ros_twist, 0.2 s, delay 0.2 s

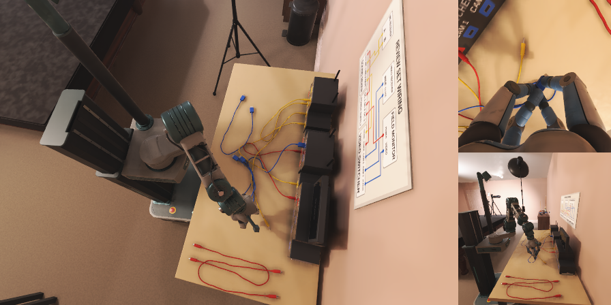R 470 -204 74, 17 3 -98, -98 5 -17, 0, tips 0 -10 158, 30 0 158, 0 10 157, 9 0 142. Base. Camera 506 -336 1064, -13 36 -92, 99 11 -10

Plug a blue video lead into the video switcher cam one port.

twist: {linear: {x: 0.093, y: 0.021, z: 0.005}, angular: {x: -0.47, y: -0.42, z: 1.17}}
gripper: {position: 0.000}
thumb: {thumb_x: 0.000, thumb_y: 0.000, thumb_z: 0.000}
index: {index_x: 0.000, index_y: 0.000, index_z: 0.000}
middle: {middle_x: 0.000, middle_y: 0.000, middle_z: 0.000}
ring: {ring_x: 0.000, ring_y: 0.000, ring_z: 0.000}
cmd_vel: {linear: {x: 0.000, y: 0.000}, angular: {z: 0.00}}
